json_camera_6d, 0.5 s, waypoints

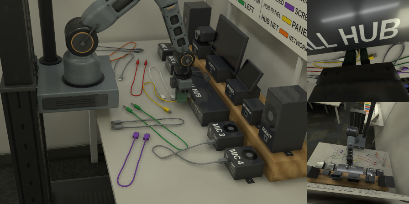R 113 -16 1692, -3 86 51, 25 50 -83, 14. Base. Camera 889, 4 -86 -51
{"arm": {"position": [0.113, -0.016, 1.692], "rotation": [0.969, -0.100, 0.226, 0.245, 0.503, -0.829], "gripper": 0.014}, "base": [0.000, 0.000, 0.000]}

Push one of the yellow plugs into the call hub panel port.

{"arm": {"position": [0.129, -0.017, 1.696], "rotation": [0.969, -0.099, 0.226, 0.245, 0.505, -0.828], "gripper": 0.000}, "base": [0.000, 0.000, 0.000]}
